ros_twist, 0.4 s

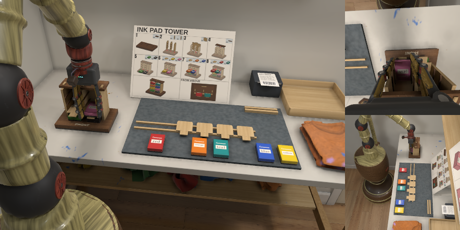R 431 194 76, 0 0 -100, -34 94 0, 50. Base. Camera -203 -417 662, 74 34 -58, 43 -90 3

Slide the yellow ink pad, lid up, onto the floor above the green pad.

twist: {linear: {x: -0.014, y: -0.006, z: 0.000}, angular: {x: 0.00, y: 0.00, z: 0.00}}
gripper: {position: 0.063}
cmd_vel: {linear: {x: 0.000, y: 0.000}, angular: {z: 0.000}}
